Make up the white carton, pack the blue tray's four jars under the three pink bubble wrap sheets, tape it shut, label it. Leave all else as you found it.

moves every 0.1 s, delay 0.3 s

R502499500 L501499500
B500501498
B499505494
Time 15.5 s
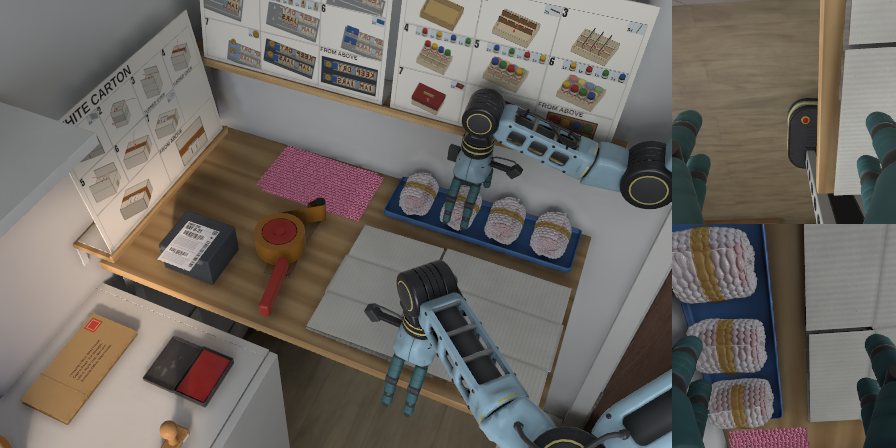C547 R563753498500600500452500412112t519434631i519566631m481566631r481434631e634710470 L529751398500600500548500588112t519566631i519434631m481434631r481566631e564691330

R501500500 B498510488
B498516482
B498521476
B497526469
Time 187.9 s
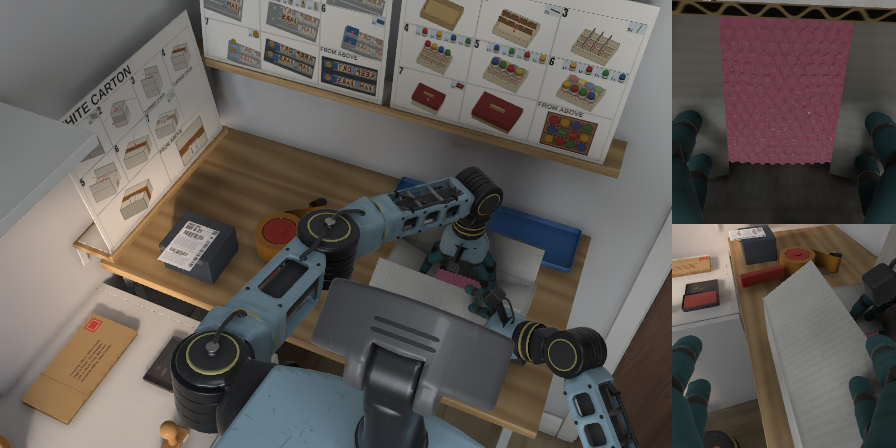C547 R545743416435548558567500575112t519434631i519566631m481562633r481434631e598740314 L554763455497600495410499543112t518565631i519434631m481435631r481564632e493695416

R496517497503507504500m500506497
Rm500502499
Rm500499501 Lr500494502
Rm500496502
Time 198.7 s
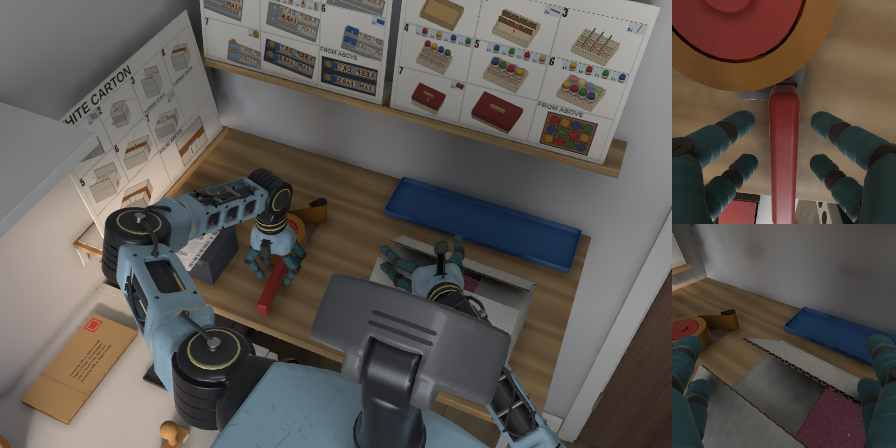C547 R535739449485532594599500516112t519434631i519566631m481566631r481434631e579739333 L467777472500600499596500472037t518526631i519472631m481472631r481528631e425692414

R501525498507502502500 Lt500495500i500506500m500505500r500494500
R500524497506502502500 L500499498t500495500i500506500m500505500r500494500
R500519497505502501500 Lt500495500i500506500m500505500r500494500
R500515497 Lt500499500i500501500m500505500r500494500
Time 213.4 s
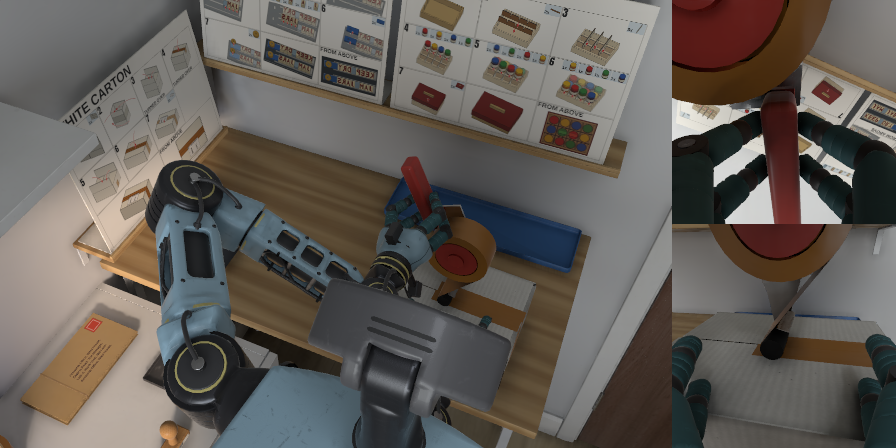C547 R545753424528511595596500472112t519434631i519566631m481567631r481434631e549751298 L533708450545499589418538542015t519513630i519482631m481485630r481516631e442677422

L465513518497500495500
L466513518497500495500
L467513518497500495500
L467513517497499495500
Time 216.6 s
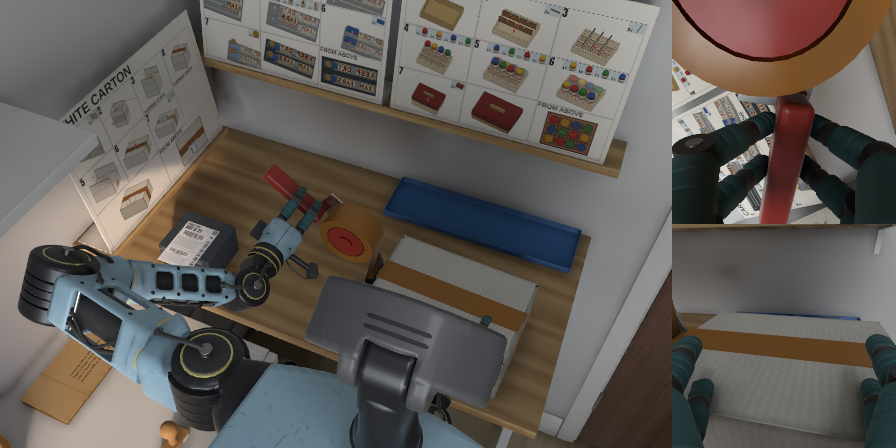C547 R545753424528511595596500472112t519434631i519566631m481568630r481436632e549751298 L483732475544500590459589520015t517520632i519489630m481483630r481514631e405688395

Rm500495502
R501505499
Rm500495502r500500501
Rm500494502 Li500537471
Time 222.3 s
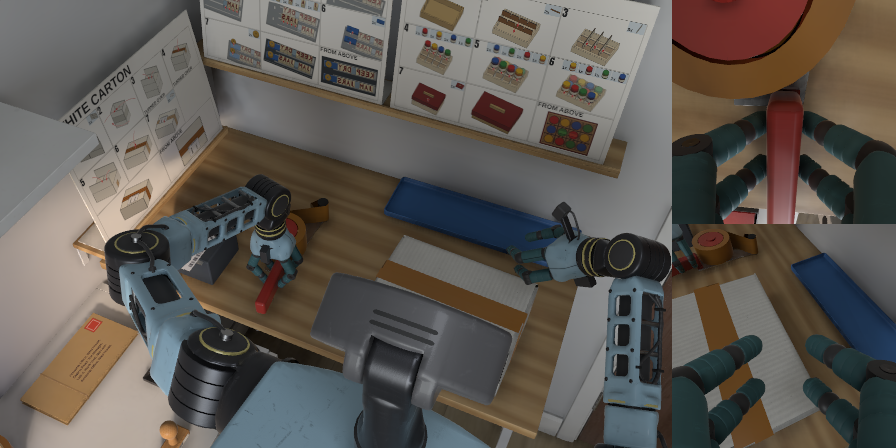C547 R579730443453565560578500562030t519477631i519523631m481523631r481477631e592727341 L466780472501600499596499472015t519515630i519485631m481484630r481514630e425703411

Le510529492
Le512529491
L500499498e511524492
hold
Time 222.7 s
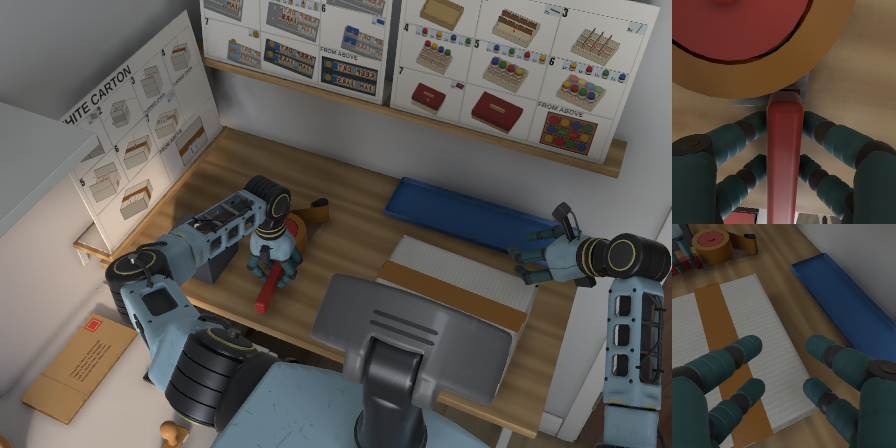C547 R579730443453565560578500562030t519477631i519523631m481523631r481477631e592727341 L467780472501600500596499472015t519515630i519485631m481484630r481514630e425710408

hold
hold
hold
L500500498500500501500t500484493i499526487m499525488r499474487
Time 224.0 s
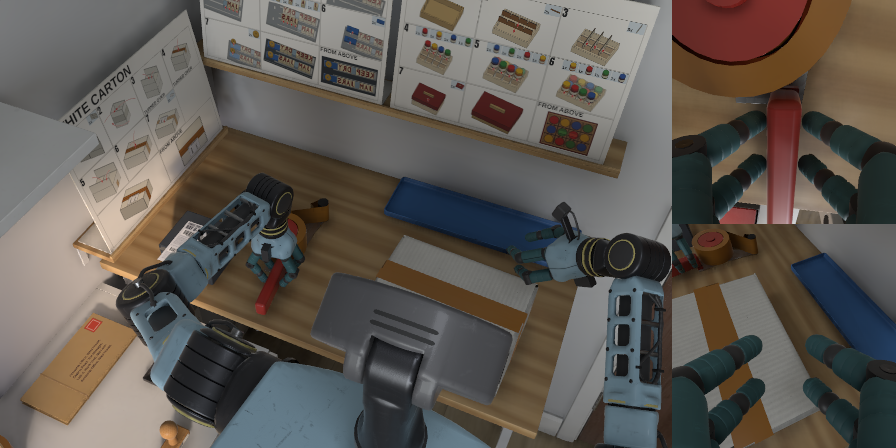C547 R579730443453565560578500562030t519477631i519523631m481523631r481477631e592727341 L467777472499600500596501472026t519521631i519479631m481478631r481520631e427717406

L506469500504515480500
L507476500506520472500
L509480502508524466500
L508482502509525464500
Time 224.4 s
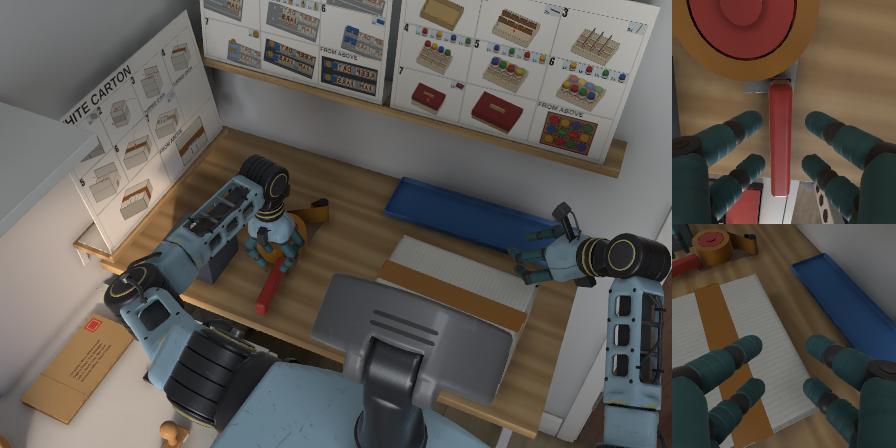C547 R579730443453564560578500562030t519477631i519523631m481523631r481477631e592727341 L467765472504600502595497468030t519523631i519477631m481478631r481522631e424713406

L507484502511526465500
L504487500514525468500
L496493497520524476500
L487498492527522483500
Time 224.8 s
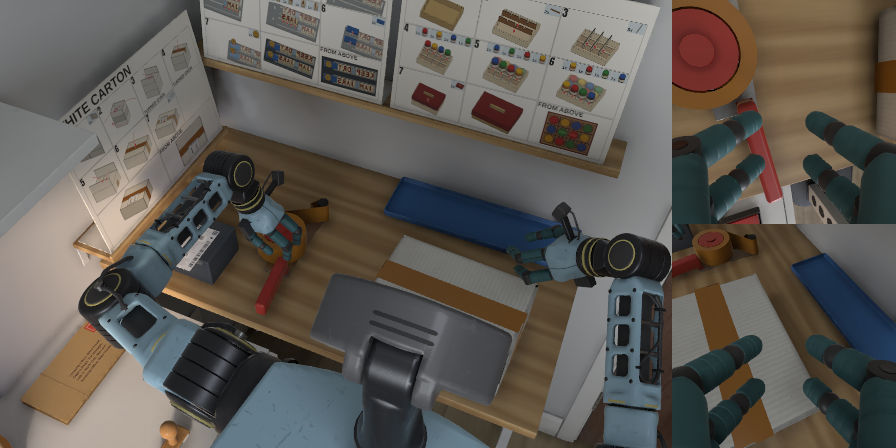C547 R578730443453564560578500562030t519477631i519523631m481523631r481477631e592727341 L471756473545589504573466440030t519523631i519477631m481477631r481523631e417712400

L478503487534520491500
L472506484539518496500
L468508483542516499500
L466509483543515501500
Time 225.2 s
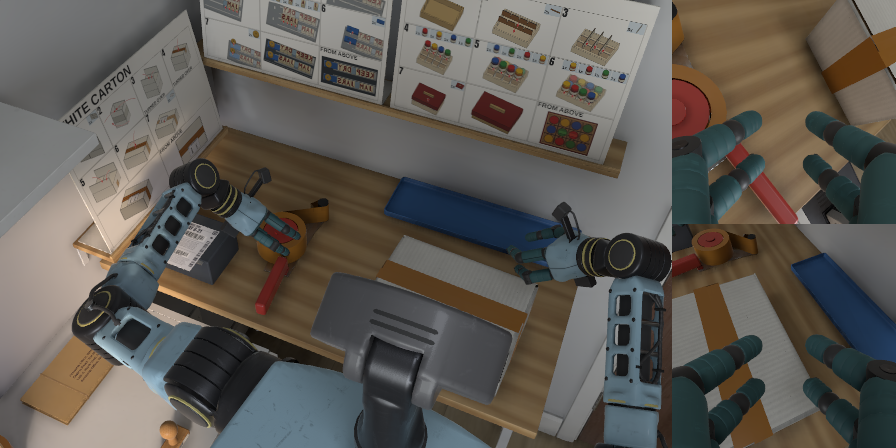C547 R579730443453564560578500562030t519477631i519523631m481523631r481477631e592727341 L471754473568573506545465418030t519523631i519477631m481477631r481523631e415716395

L461509484542512505500
L456510484541510509500
L449509485539505516500
L442509485537501521500
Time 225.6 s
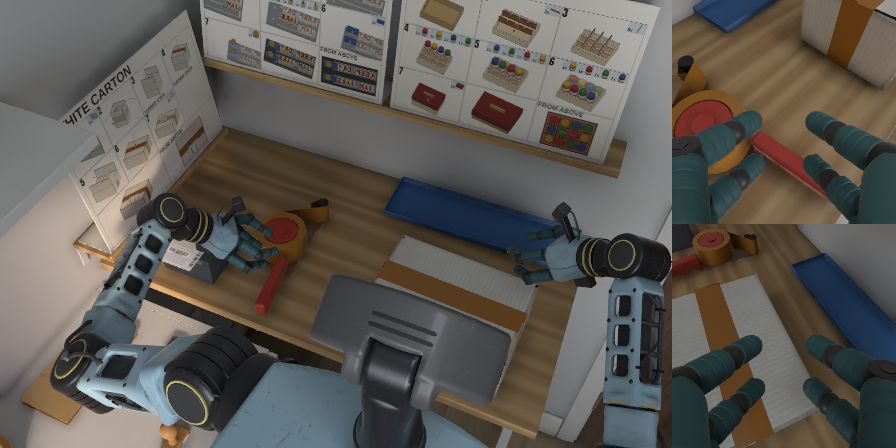C547 R578730442453564560578500562030t519477631i519523631m481523631r481477631e592727341 L461756468573563525525508404030t519523631i519477631m481477631r481523631e410723378

L437509486536497525500
L435509486536495527500
L436509487535494527500
L441509488532494526500
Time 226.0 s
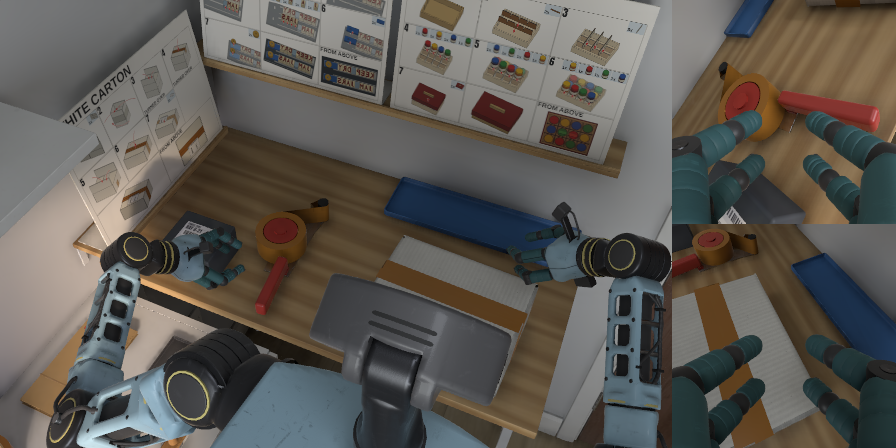C547 R579730443453564560578500562030t519477631i519523631m481523631r481477631e592727341 L444759464567557548512555417030t519523631i519477631m481477631r481523631e411730361

L452508490526495520500
L466506492519496515500
L481504495
hold
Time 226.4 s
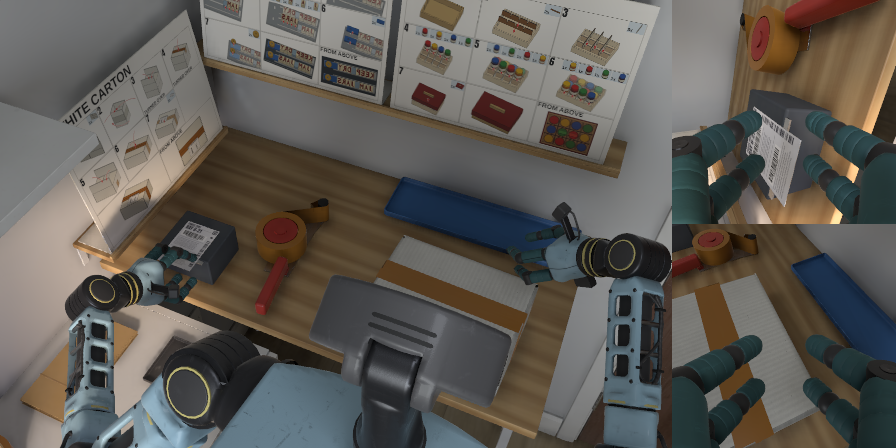C547 R579730443453564560578500562030t519477631i519523631m481523631r481477631e592726341 L421761460546549574493585448030t519523631i519477631m481477631r481523631e417735346

L498500499501499501500
hold
hold
hold
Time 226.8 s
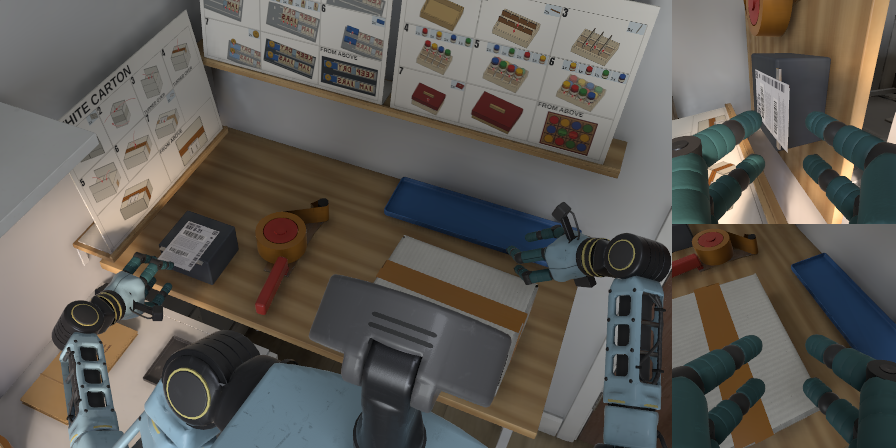C547 R579730443453565560578500562030t519477631i519523631m481523631r481477631e592726341 L412763459538542583483591462030t519523631i519477631m481477631r481523631e422738343

hold
L502499498
hold
hold
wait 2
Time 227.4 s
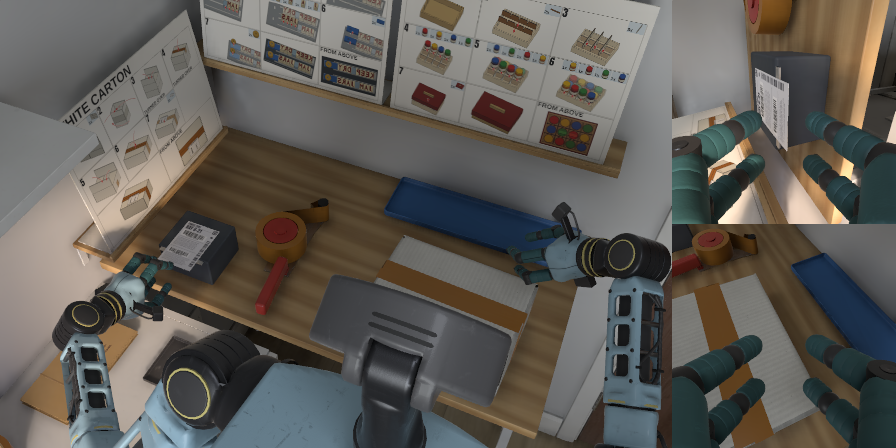C547 R579730443453565560578500562030t519477631i519523631m481523631r481477631e592726341 L412763459537542583483591462030t519523631i519477631m481477631r481523631e422738342

L503502504
L505505511
L508508519501501500500
L509510523
L509510522
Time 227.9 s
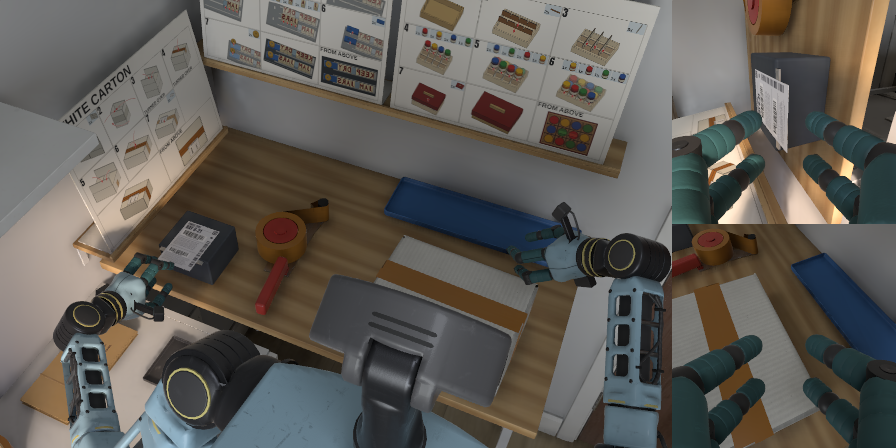C547 R579730443453565560578500562030t519477631i519523631m481523631r481477631e592726341 L412763459537542583483591462030t519523631i519477631m481477631r481523631e422738343

L508509518
L506505512
L504503507
L502501503
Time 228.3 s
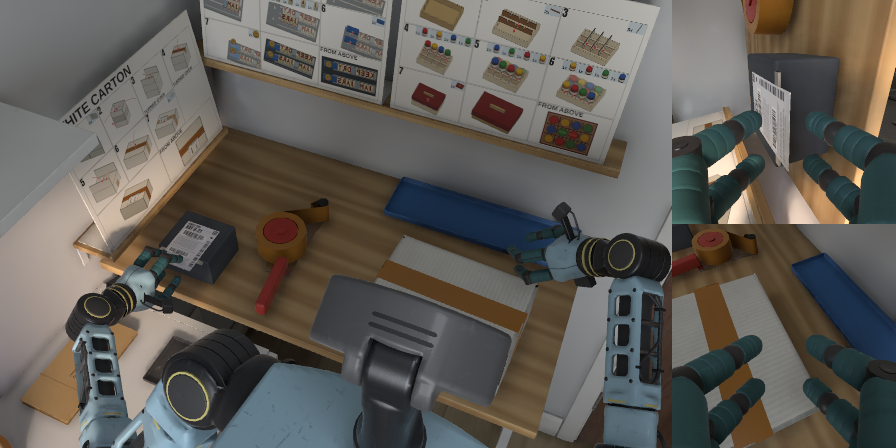C547 R579730443453565560578500562030t519477631i519523631m481523631r481477631e592726341 L415767466538541583483591463030t519523631i519477631m481477631r481523631e422740350

hold
hold
hold
Lt500496500i500506499m500504500r500495500
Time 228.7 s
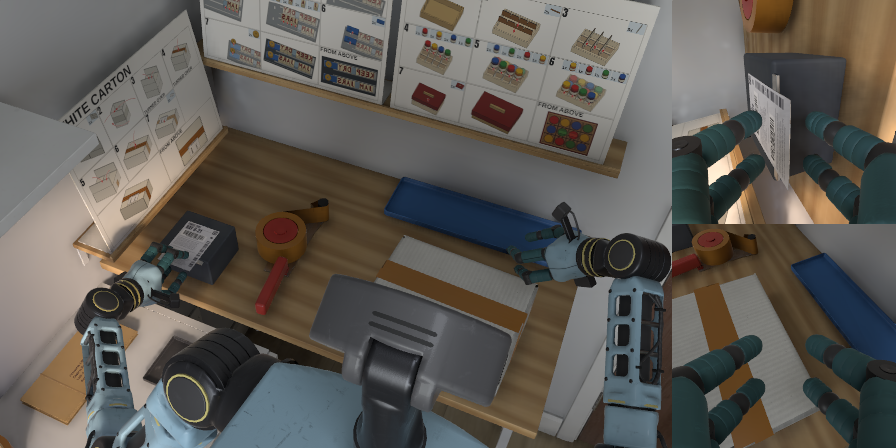C547 R579730443453564560578500562030t519477631i519523631m481523631r481477631e592727341 L416769470538541583483591463030t519523631i519477631m481477631r481523631e423740353

hold
Lt500496500i500506500m500504500r500495500
Lt500496500i500505500m500504500r500495500
Lt500496500i500504500m500504500r500495500
Lt500496500i500505500m500504500r500495500
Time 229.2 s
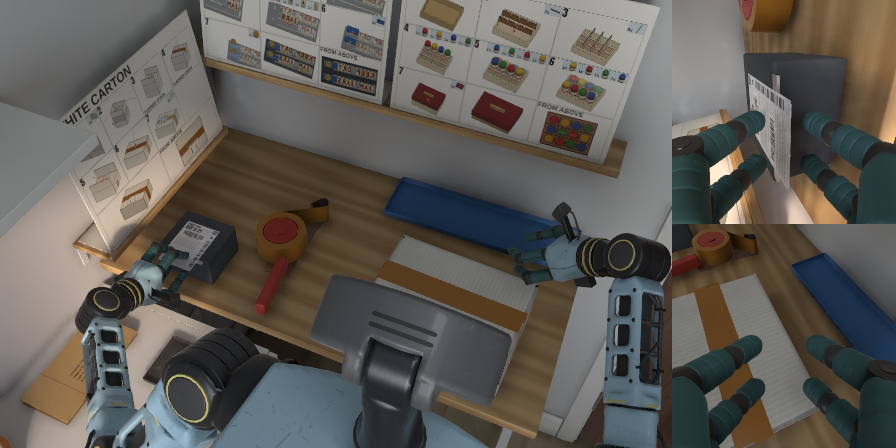C547 R579730443453565560578500562030t519477631i519523631m481523631r481477631e592727341 L416769470538541583483591463024t519520631i519480631m481480631r481520631e423740353

Lt500496500i500505500m500504500r500495500
Lt500496500i500505500m500504500r500495500
Lt500496500i500505500m500504500r500495500
Lt500496500i500505500m500504500r500495500
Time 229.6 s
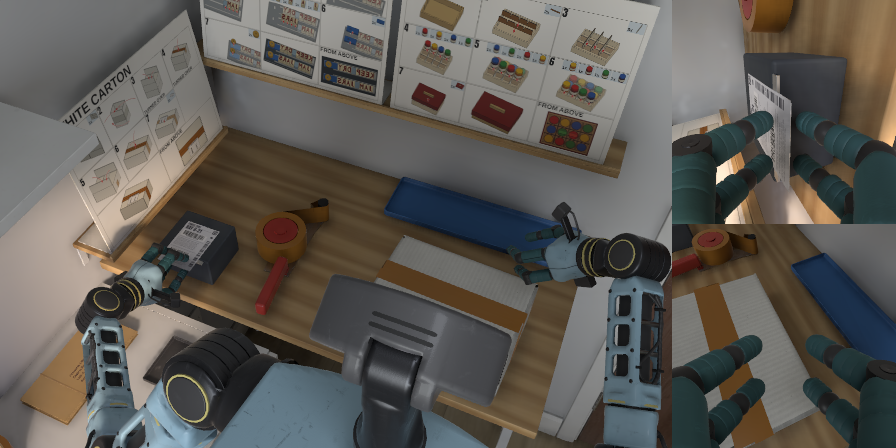C547 R579730443453565560578500562030t519477631i519523631m481523631r481477631e592726341 L416769470538541583483591463014t519515631i519485631m481484631r481514631e423740353

Lt500496500i500505500m500504500r500495500
Lt500496500i500505500m500504500r500495500
Lt500496500i500501500m500504500
L501499499t500497500i500502499m500501500r500499499
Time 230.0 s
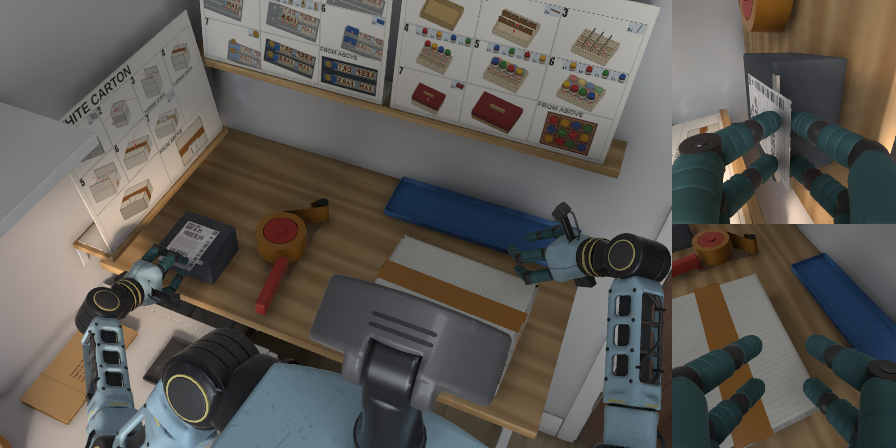C547 R579730443453565560578500562030t519477631i519523631m481523631r481477631e592726341 L416769470538541583483591463003t519510631i519491631m481489631r481509631e423740353

Lt500489494i500520489m500518491r500481489
Lt500478486i500536474m500533476r500466474
Lt500471478i500544460m500542463r500458461
L501498498t500473480r500459462
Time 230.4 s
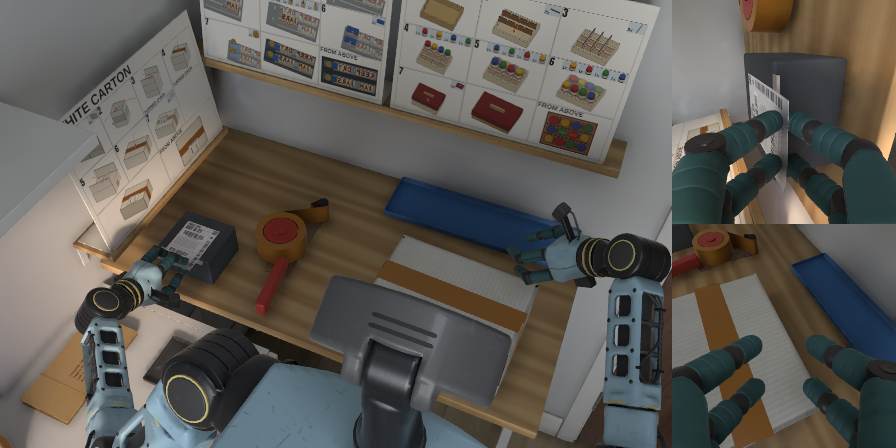C547 R579730443453564560578500562030t519477631i519523631m481523631r481477631e592726341 L416768470538541583483591463000t519507631i519491632m481491631r481507632e423740353

L501495498i500543462m500539466r500460464
L503488498
L508481498499501500500i500542463
L520474497499505500500t500475482
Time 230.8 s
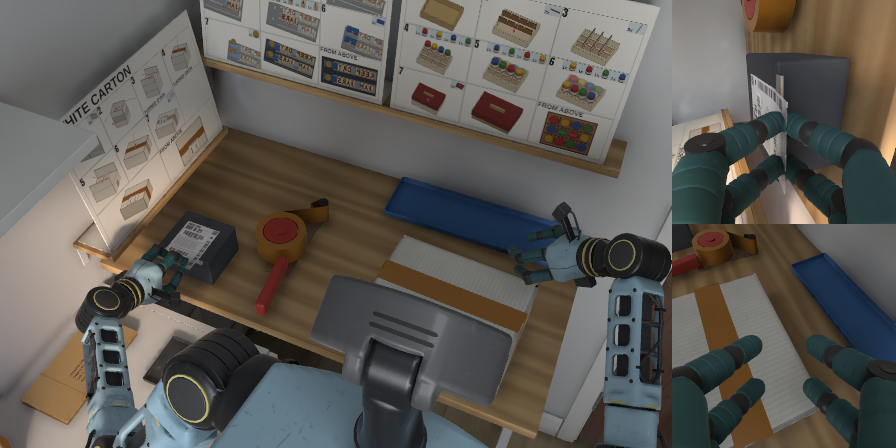C547 R579730443453564560578500562030t519477631i519523631m481523631r481477631e592726341 L417768471538540583483591463000t519504629i519494630m481494629r481504630e423740353

L535472496500511500500
L551476495500519500500e491494506
L563482494501526500500e492494512
L571487492501531500500
